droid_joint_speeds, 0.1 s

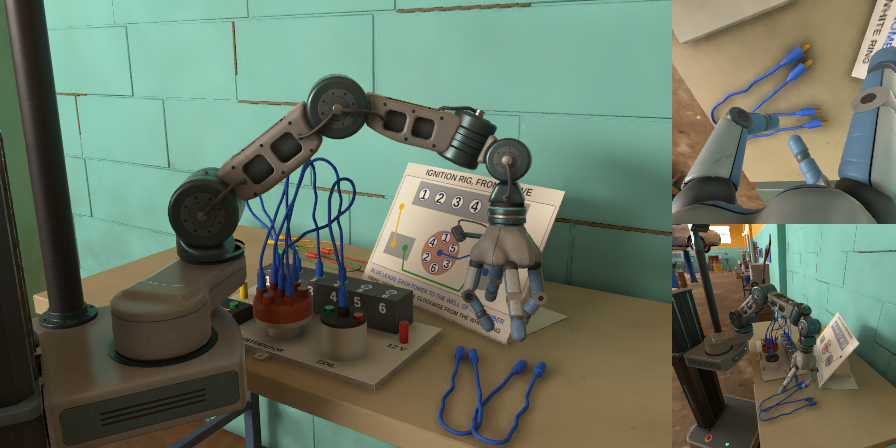R joints -48 72 46 70 22 65 -14, 577 -131 86, -9 -13 -99, 87 -49 -2, 25, tips 0 -22 157, 124 0 138, 0 22 158, -124 0 138. Torso joints 576. Base. Camera -78 -905 529, 41 87 -27, 90 -43 -2

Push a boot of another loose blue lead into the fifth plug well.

[0.44, -0.39, -0.50, 0.90, -0.58, -0.39, 0.56, 0.84, 0.000, 0.000, 0.000, 0.000, 0.000, 0.000, 0.000, 0.000, 0.000, 0.000, 0.000, 0.000, 0.001, 0.000, 0.000, 0.00]
